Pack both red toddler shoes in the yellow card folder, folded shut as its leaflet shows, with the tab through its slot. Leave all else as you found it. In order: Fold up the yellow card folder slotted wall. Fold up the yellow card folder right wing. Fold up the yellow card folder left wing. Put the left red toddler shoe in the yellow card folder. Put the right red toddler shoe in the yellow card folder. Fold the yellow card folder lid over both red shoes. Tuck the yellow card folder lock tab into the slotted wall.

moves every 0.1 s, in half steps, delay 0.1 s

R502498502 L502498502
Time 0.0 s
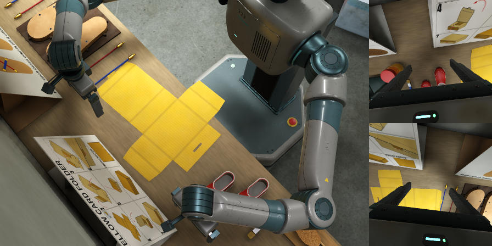C568 R428814397500600500434500575128e428782475 L511827306500600500434500575128e588794308

B496503503
B486511512
B473521522
B464529530
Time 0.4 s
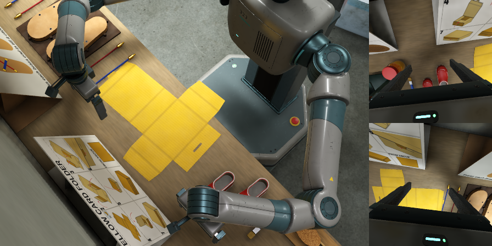C568 R433815394501600500432501574128e431782473 L518827305501600500432501574128e593794308

B462531532
B466527528
B477518519
B490507508
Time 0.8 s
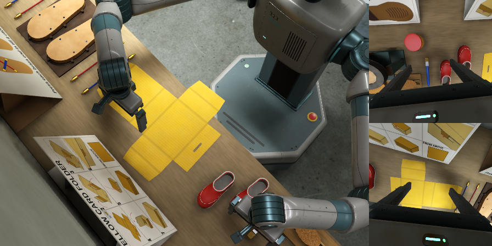C568 R462813383499600500426499568128e450781461 L554827300499600500426499568128e627794311

hold
hold
hold
hold
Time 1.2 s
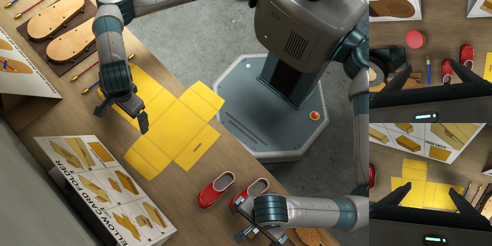C568 R462815382500600500426500567128e453782459 L554827301501600500426500567128e631794312

hold
hold
hold
R516518503491500491474e490508525 L480502528500502500484e488486501
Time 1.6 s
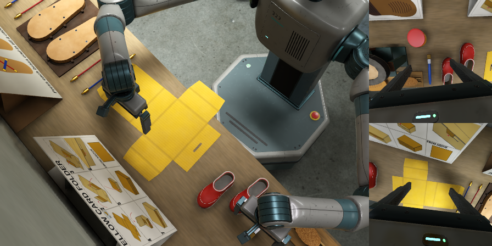C568 R463814382500600500426500567128e454782459 L555827301500600500426500567128e632794312

R533538505480500480460e478514556 L464506555500504500468e478472500
R547554508474500472460e470518581 L450508578e468458505
R549562510469500466460e471534587 L443510587500506498484e460452505
R553562508469500464467 L441512589502506498500e456448508
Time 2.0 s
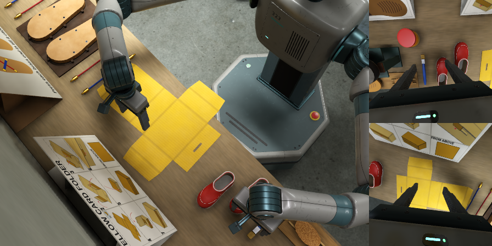C568 R467820383509599491426513566070e451783466 L550828308500600500427500568082e630791312

R555564506469500464471 L441514587502506500484e453448510
R555562506469500464500 L441514587502506500500e447460512
R553560506469500464475 L441514587502506500484e437476515
R551560506469500464500 L441512589502506500500
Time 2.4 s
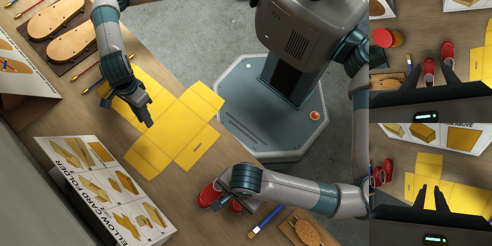C568 R475830384527593476431536562011e447792479 L540831321501600500429501571050e623783313

R546562504471500466500 L441512589502506500484
R540578499478502476500 L441512589502506500500
R534592495e507568534 L441514587502506500484
R524582496e507548515 L441514587502506500500
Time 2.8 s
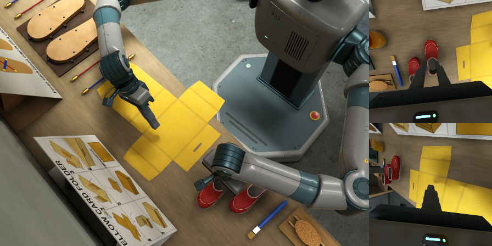C568 R482841384541583463438555556000e447805490 L531833335502600501432501573018e612782316

R514558497e505528508 L441514587502506500484
R508536499 L441514587502506500500
R504526500 L445512583
L461508561
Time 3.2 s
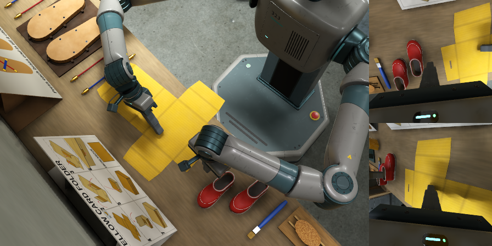C568 R484851383542582461440557555000e447812492 L520835350503600502434501575000e597782321

R502508500500500500500 L479504536
hold
L498500504
hold
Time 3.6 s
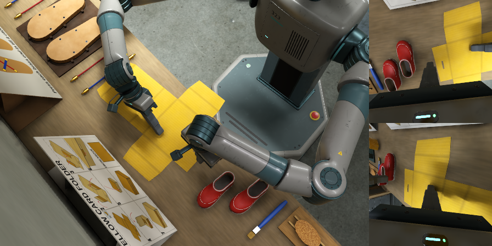C568 R484851383543582461440558555000e448812492 L517836355503600502434500575000e594783323

hold
hold
hold
L504498500
L504496498
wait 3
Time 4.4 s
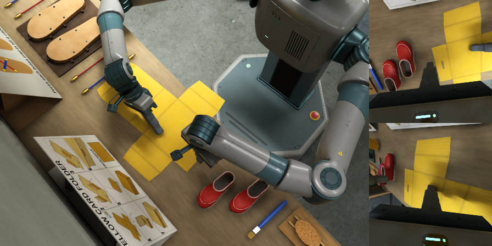C568 R484851383543581461440558555000e447812493 L517836355502600502434500576000e594783323

hold
R500510502 L502544500500502500500
R498514502 L502586500
L502606502
L500592502502500500500
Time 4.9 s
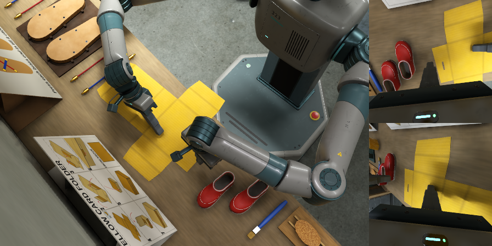C568 R484851383543581461440558555000e448812493 L517843354503600502435500576000e594789322

L497560506
L493534509
L489514511
L489504511498500502500
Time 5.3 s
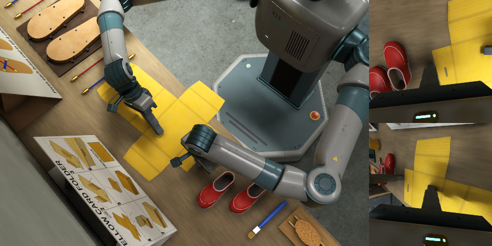C568 R484851383543581460440558555000e448812493 L517853355503600503435500576000e593793323

L491498509491500511500
L493494507482500522500e513488493
L495490506474500530500e529484486
L495486506471500536500
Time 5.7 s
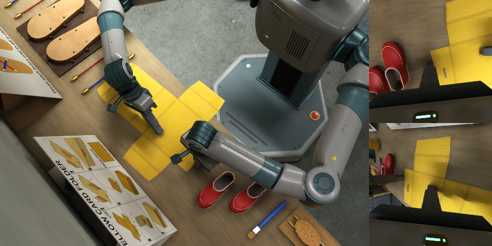C568 R484851383543581461440558555000e448812493 L516853356499600498435501576000e594793323

L495480508471492534500
L493474511475482534500
L489464517485480533500
L482452522499482534500
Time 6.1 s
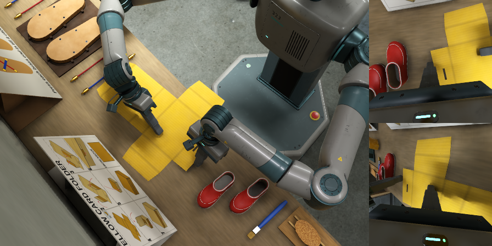C568 R484851383543581461440558555000e448812493 L515851356482597481431501573000e597790321

L469444535518490527500
L456444546536498519500
L441458559547504512500
L431480568551508508500
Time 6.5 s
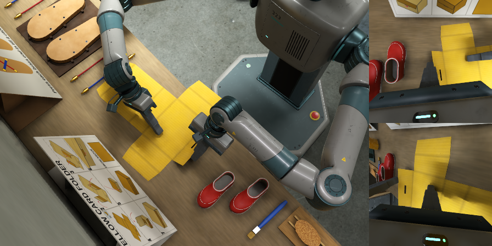C568 R484851383543581461440558555000e447812493 L512843360470594483426489567000e599789320

L427508568551510506500
L429530564550512504500
L440552555546512500500e471576518
L451564544540512499500e477574518
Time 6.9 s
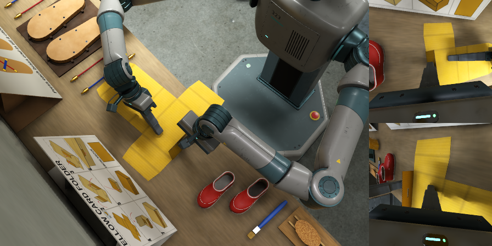C568 R484851383543581461440558555000e448812493 L501842370467594509430469564000e595796322

L470552529528508500500
L483526515
L493472507
R506512500 L500424506
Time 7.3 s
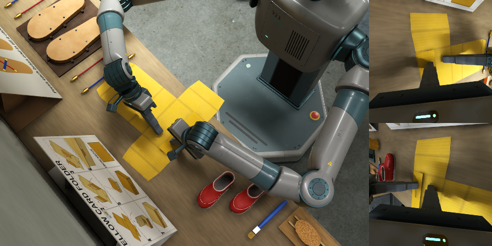C568 R484851383543581461440558555000e448812493 L495850375469591528433458561000e593805324

R520512494 L523394516
R537510489 L549394534500500500500
R553508484 L571432556
R561508481 L584474573500500498500
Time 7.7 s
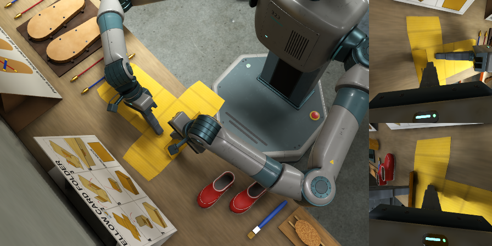C568 R486851383542582460440558555000e448812491 L498836379469591528433458561000e594797323

R545510486 L587508585e519498490
R524514494 L590524593498500496500
R508514499 L590528595
L590528597498502496500
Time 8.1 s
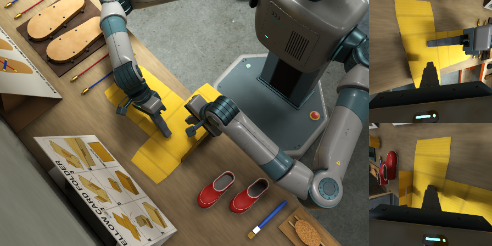C568 R491851381542582461440558555000e448813489 L512836391469591527433459561000e596797321

L592530595
L592532597500502496500
L590532595
L590532597500500496500
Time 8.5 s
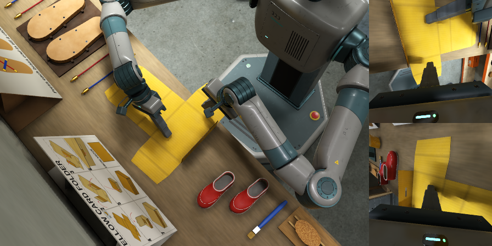C568 R491851381542581460440558555000e448813489 L524840404470592526432460562000e595798322

L590530595
L586534591498500496500
L559548561496502494500
L531564530495502492500
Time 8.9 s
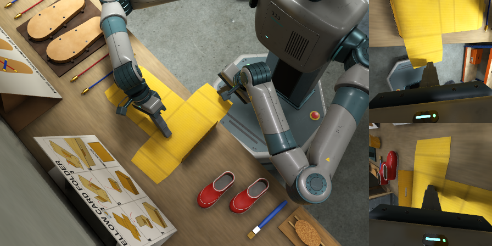C568 R491851381542581460440558555000e448813489 L537846419471592525432462562000e588799326

L508554505
L504534500498500496500
hold
L502504500
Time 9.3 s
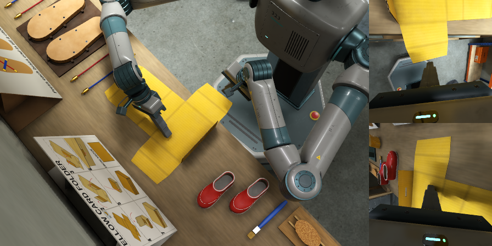C568 R491851381542581460440558555000e448813489 L541854423474594524431465563000e585804328

hold
hold
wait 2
L489498493
L481494486502500500500
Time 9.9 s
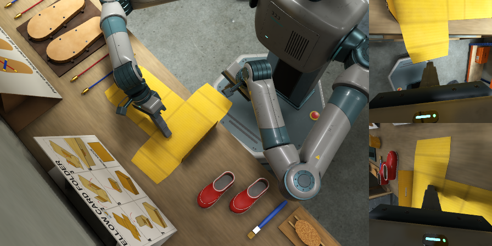C568 R491851381542581460440558555000e448813489 L541854423475594523431466563000e584804328

L481476484504500502500
L485454485506500505500
L482424481509500509500
L471400468509498513500
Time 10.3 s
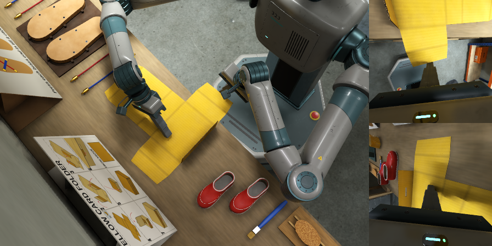C568 R491851381542581460440558555000e448813489 L538851421474593526431464563000e587802326

L451388446511498515500
L440392433511498515500
L438416427
L442442430505500508500
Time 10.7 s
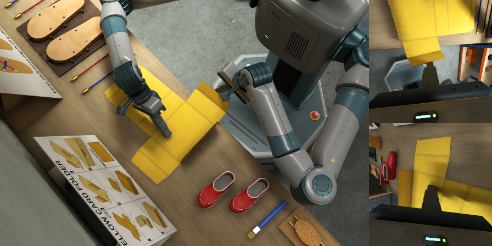C568 R491851381542581460440558555000e448813489 L532836415469590530433457560000e593796323

L445464436
L445476436
L434496425
L423516412
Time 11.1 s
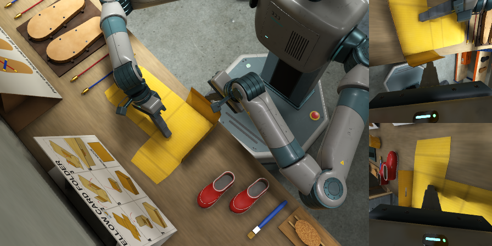C568 R491851381542581460440558555000e448813489 L523829405466588532435453560000e597794321

L418548406
L423576412
L442588432
L462586455
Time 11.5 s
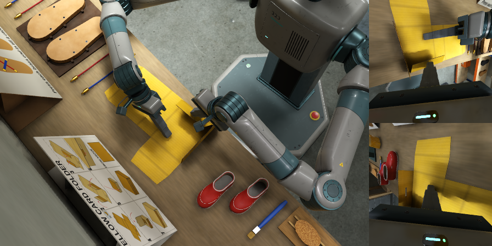C568 R491851381542581460440558555000e448813489 L510836390466588533435453559000e598802321

L478582472e506544503
L484576481e508542503
L491554489
L497534492
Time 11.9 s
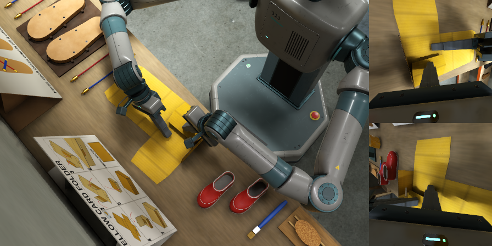C568 R491851381542581460440558555000e448813489 L505848385466588532435453560000e599808321

L500514496
L500502496
L500464496
L500420498
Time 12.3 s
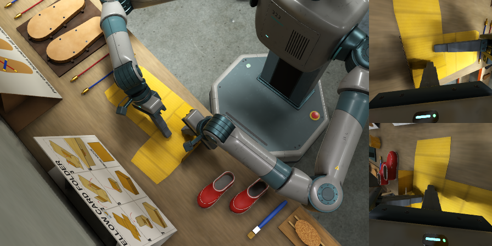C568 R491851381542581460440558555000e448813489 L505850385466588533435453559000e600809321

L511382511
L526372528
L540394543
L548426550
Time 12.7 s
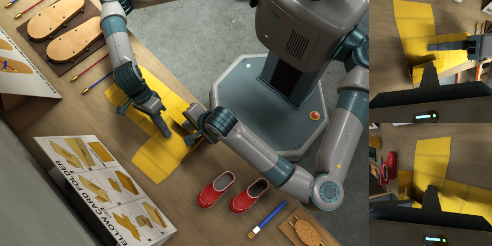C568 R491851381542581460440558555000e448813489 L506836386466588532435453559000e598801321

L553464556
L553496556
L548532552
L544564545e514536495
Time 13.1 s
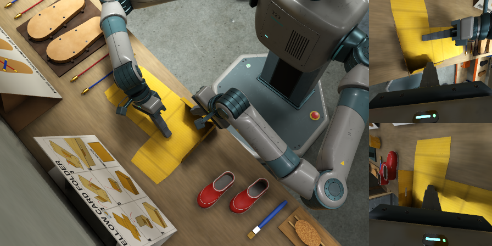C568 R491851381542581460440558555000e448813489 L513828394465588531435453559000e598795321

L535590535
L526596526
L517572517
L506536505
